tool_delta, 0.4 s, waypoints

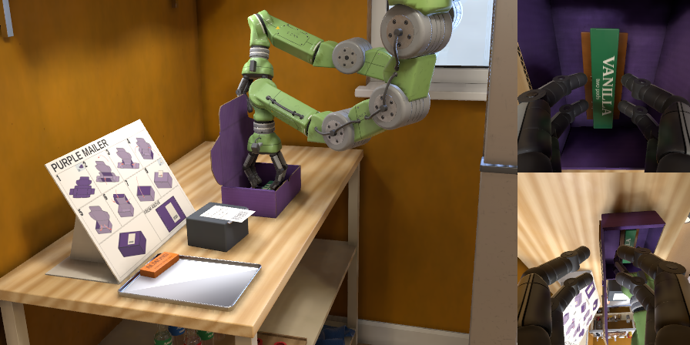R -26 419 1939, -11 94 -33, 93 -2 -37, 30, tips 18 -23 146, 18 23 146, -18 23 146, -18 -22 146. L -2 598 1760, -1 100 0, -94 -1 35, 38, tips 19 27 147, 18 -27 146, -18 -27 146, -18 27 146. Base. Camera 656, -1 31 95, 100 4 0

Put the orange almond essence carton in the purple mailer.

R500500500500500500499t500501500i500501500m500500500r500500500 L573492445500500500511t500505500i500494500m500494500r500506500 B500500500
